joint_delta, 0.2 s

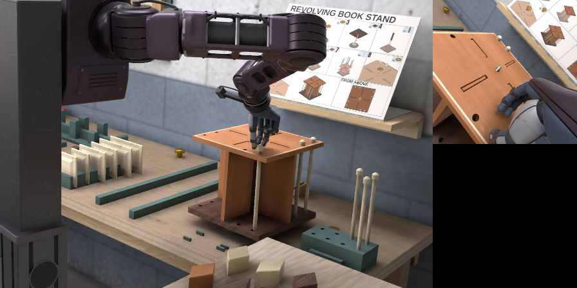R joints 96 46 -121 118 39 -49 79, 485 -114 270, 0 0 -100, 95 31 0, 25, tips 12 20 104, 20 58 105, 5 58 105, -8 34 55, -18 33 50. Torso joints 787. Base. Camera -661 -1161 696, 67 70 -27, 73 -68 6

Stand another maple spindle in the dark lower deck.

R501501499497503503496499t500500500i500500500m500500500r500500500l500500500 B500500500
